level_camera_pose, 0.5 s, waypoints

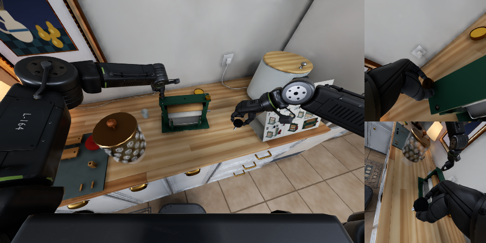R 230 394 304, 0 100 0, -92 0 40, 18, tips 12 18 104, 12 59 105, 6 38 53, -9 36 47, -19 35 43. L -114 437 528, -1 100 1, 31 1 -95, 14, tips 13 -20 104, 13 -56 105, 5 -38 53, -8 -35 47, -18 -35 43. Base. Head 0 52. Camera 660, 0 79 61, 100 0 0
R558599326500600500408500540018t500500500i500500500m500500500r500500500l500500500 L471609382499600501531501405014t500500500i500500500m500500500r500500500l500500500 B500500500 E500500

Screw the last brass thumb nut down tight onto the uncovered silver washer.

R557598326500600500408500540003t501514497i502486496m500500501r500499500 L471610382498600500436499423000t501486497i502512497r500501501
